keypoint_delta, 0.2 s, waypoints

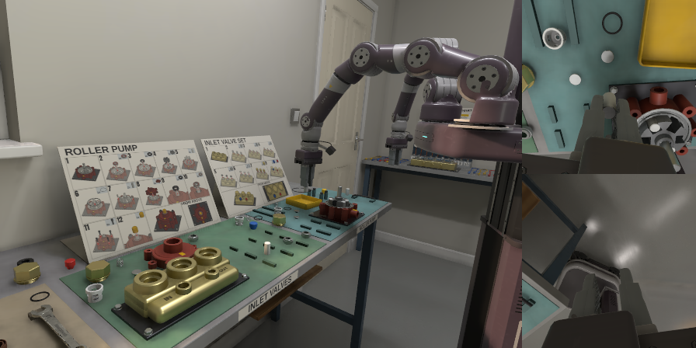R 670 226 1533, 1 100 1, 92 -1 38, 24. L 180 257 1125, -1 100 -1, 80 1 60, 14. Base. Camera 378, 1 20 98, 100 -5 0

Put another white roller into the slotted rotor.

R501500499498499501498499501 L553497523489499490509499510 B500499500
